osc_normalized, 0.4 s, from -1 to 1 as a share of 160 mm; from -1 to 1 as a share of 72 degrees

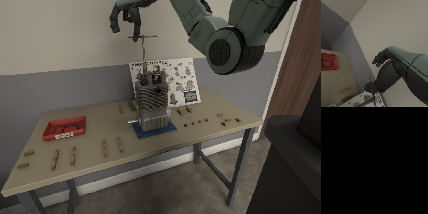R 513 421 1193, 31 27 -91, 30 88 36, 73, tips 20 8 149, 31 101 150, 8 101 150, -13 49 79. Base. Camera -214 221 1218, 89 7 -45, 8 -100 -1

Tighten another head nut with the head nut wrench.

[0.043, -0.018, -0.007, -0.032, -0.064, 0.199, -0.18, -0.007, 0.016, 0.001, 0.000, 0.000, 0.000, 0.000, 0.000, 0.000, 0.000, 0.000, 0.000, 0.000, 0.000, 0.000]
